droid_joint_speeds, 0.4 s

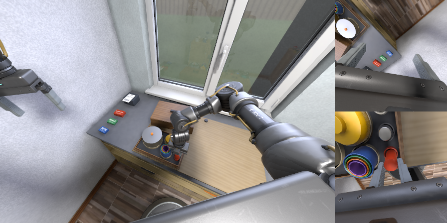R joints 79 18 -116 110 -65 -20 33, 401 -139 102, 0 0 -100, -55 -84 -1, 29. L joints 146 37 -130 108 -76 39 150, 469 330 522, 0 0 -100, 0 100 0, 110. Torso joints 841. Base. Camera 128 -17 777, 68 -15 -72, -22 -98 0

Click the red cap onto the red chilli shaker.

[-0.04, -0.01, -0.01, -0.06, 0.03, -0.02, -0.05, 1.00, 0.00, 0.00, 0.00, 0.00, 0.00, 0.00, 0.00, 0.00, 0.000, 0.000, 0.000, 0.000]
